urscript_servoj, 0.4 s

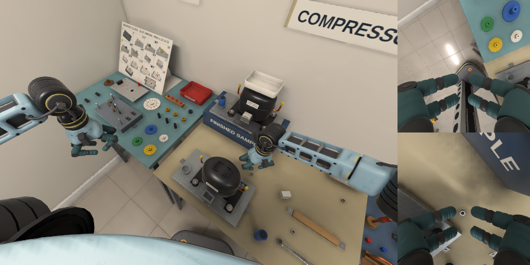R joints 64 34 -94 85 -111 71 -55, 467 -146 848, -1 -1 -100, 35 -94 0, 20, tips 19 -18 109, 19 18 109, -19 18 109, -19 -18 109. L joints 115 105 -119 132 -98 91 -22, 317 388 1037, 0 0 -100, 63 -77 0, 14, tips 19 15 109, 19 -15 109, -19 -15 109, -19 15 109. Torso joints 802. Base. Camera 125 18 1493, 58 13 -80, 22 -97 0
servoj([1.1110, 0.5917, -1.6370, 1.4922, -1.9411, 1.2381, -0.9517]) # right
rq_move(210) # right
set_thumb([0.019, -0.018, 0.109]) # right
set_index([0.019, 0.018, 0.109]) # right
set_middle([-0.019, 0.018, 0.109]) # right
set_ring([-0.019, -0.018, 0.109]) # right
servoj([2.0024, 1.8264, -2.0696, 2.3002, -1.7045, 1.5841, -0.3838]) # left
rq_move(223) # left
set_thumb([0.019, 0.015, 0.109]) # left
set_index([0.019, -0.015, 0.109]) # left
set_middle([-0.019, -0.015, 0.109]) # left
set_ring([-0.019, 0.015, 0.109]) # left
set_torso([0.802])
set_base([0.000, 0.000, 0.0000])

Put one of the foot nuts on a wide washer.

servoj([1.0749, 0.5624, -1.6539, 1.4383, -1.9698, 1.1861, -0.9639]) # right
rq_move(209) # right
set_ring([-0.019, 0.015, 0.110]) # left
set_base([0.000, 0.000, -0.0001])
